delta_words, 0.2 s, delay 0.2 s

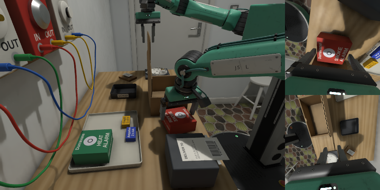R 24 140 805, 0 100 -9, -100 0 -1, 34. L 120 353 487, -6 97 23, -97 -1 -23, 110. Base. Camera 1245, -2 48 88, 100 3 0

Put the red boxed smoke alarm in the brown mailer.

R right 0 L down 24 tipaway 0 close 7 B500500500
